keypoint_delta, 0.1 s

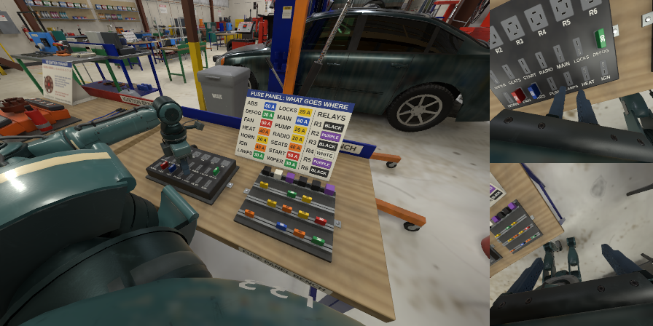R 395 46 44, 0 100 0, 73 0 -68, 110. L -206 384 427, -1 100 1, 55 1 -83, 22. Base. Head 43 40. Camera 486, 0 64 77, 100 0 0

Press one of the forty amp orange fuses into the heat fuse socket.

R500500500 L546500473496499495509500502 B500500500 E499500
